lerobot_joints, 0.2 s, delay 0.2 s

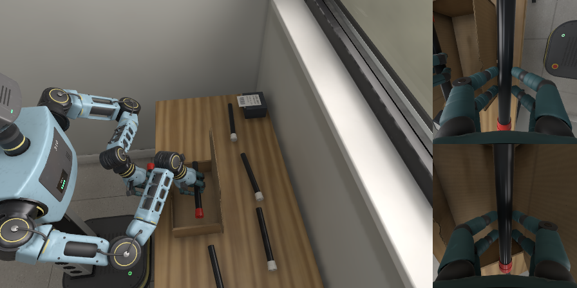R joints 60 12 -68 88 -141 94 -116, 537 1 881, 38 0 -93, 93 0 38, 19, tips 19 -18 130, 19 18 130, -19 18 130, -19 -17 130. L joints 51 26 -76 131 37 -104 89, 356 14 881, 37 -10 -92, -93 -1 -37, 18, tips 19 17 130, 19 -17 130, -19 -18 130, -19 18 130. Torso joints 671. Base. Camera 554 -543 1879, 7 60 -80, 99 -12 0
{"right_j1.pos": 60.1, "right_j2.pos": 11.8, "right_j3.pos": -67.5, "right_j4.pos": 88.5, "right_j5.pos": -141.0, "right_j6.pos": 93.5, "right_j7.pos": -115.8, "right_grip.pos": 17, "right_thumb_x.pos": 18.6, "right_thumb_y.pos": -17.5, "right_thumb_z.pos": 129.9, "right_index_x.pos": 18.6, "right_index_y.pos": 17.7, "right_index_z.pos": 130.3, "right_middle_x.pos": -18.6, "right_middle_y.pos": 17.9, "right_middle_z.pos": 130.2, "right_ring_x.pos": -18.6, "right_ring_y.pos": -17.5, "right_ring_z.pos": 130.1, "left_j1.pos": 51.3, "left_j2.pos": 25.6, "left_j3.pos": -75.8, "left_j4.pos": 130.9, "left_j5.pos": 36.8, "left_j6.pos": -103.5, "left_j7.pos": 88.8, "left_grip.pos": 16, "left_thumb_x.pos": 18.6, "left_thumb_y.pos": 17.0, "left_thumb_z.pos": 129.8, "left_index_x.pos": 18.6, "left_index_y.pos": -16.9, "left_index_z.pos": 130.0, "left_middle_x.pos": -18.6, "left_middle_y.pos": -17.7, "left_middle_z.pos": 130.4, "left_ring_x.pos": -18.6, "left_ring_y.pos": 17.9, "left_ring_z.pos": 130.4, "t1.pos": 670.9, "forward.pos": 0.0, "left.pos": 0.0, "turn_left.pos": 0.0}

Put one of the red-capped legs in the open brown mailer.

{"right_j1.pos": 57.8, "right_j2.pos": 10.6, "right_j3.pos": -70.1, "right_j4.pos": 79.7, "right_j5.pos": -142.9, "right_j6.pos": 84.4, "right_j7.pos": -118.4, "right_grip.pos": 4, "right_thumb_x.pos": 18.6, "right_thumb_y.pos": -7.6, "right_thumb_z.pos": 126.1, "right_index_x.pos": 18.6, "right_index_y.pos": 0.3, "right_index_z.pos": 123.2, "right_middle_x.pos": -18.6, "right_middle_y.pos": -0.2, "right_middle_z.pos": 123.2, "right_ring_x.pos": -18.6, "right_ring_y.pos": -0.7, "right_ring_z.pos": 123.3, "left_j1.pos": 51.3, "left_j2.pos": 25.6, "left_j3.pos": -75.8, "left_j4.pos": 130.9, "left_j5.pos": 36.8, "left_j6.pos": -103.5, "left_j7.pos": 88.8, "left_grip.pos": 3, "left_thumb_x.pos": 18.6, "left_thumb_y.pos": 7.4, "left_thumb_z.pos": 126.5, "left_index_x.pos": 18.6, "left_index_y.pos": -1.0, "left_index_z.pos": 123.6, "left_middle_x.pos": -18.6, "left_middle_y.pos": -0.6, "left_middle_z.pos": 123.8, "left_ring_x.pos": -18.6, "left_ring_y.pos": 0.0, "left_ring_z.pos": 123.0, "t1.pos": 670.9, "forward.pos": 0.2, "left.pos": 0.2, "turn_left.pos": 0.0}
